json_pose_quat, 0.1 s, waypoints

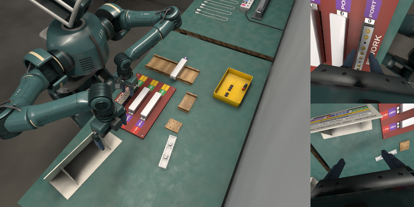R 460 -269 995, 0 0 -100, 0 100 0, 110. L 267 24 811, 0 0 -100, -100 -9 0, 40. Base. Camera 810 -506 1682, -35 50 -79, 83 56 -1
{"right": {"position": [0.460, -0.269, 0.995], "rotation": [0.000, 0.000, -1.000, 0.000], "gripper": 0.110}, "left": {"position": [0.267, 0.024, 0.811], "rotation": [0.000, -0.738, 0.675, 0.003], "gripper": 0.040}, "base": [0.000, 0.000, 0.000]}

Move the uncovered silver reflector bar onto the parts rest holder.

{"right": {"position": [0.459, -0.268, 0.994]}, "left": {"position": [0.267, 0.024, 0.802], "rotation": [-0.001, -0.737, 0.675, 0.002]}}
